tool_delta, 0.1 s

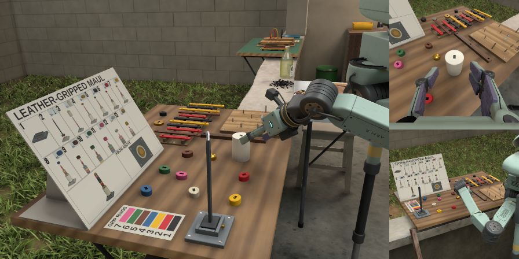R 153 398 905, -45 62 64, 82 0 58, 68. Base. Camera 492, -1 38 92, 100 4 0

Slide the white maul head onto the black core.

R501501519500500500500 B500500500
